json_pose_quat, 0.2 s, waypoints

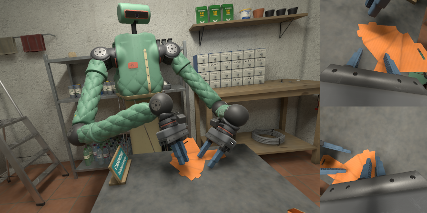R 798 54 820, 41 20 -89, 53 -85 5, 14. L 761 156 776, 6 -67 -74, -100 -9 0, 62. Camera 1266 -100 1134, -96 18 -23, 21 97 -10
{"right": {"position": [0.798, 0.054, 0.820], "rotation": [0.042, -0.933, -0.273, -0.230], "gripper": 0.014}, "left": {"position": [0.761, 0.156, 0.776], "rotation": [0.245, 0.688, -0.629, 0.266], "gripper": 0.062}}

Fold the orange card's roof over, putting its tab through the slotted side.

{"right": {"position": [0.816, 0.042, 0.807], "rotation": [0.019, -0.950, -0.200, -0.240]}, "left": {"position": [0.760, 0.154, 0.772], "rotation": [0.242, 0.688, -0.631, 0.266]}}
